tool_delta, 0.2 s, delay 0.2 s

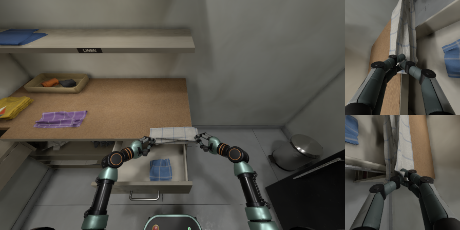R 146 642 398, -58 47 67, 0 -82 58, 0, tips 0 -2 145, 12 3 148, -12 1 146. L -115 643 376, 57 47 67, 0 81 -58, 0, tips 0 3 145, 12 -2 147, -12 -2 147. Base. Head 0 48. Camera 1465, 0 74 67, 100 0 0

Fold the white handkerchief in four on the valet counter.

R498490501500499499500t500524484i500477487m500482490 L500510502501500501500t500475484i500520488m500521488 B500500500
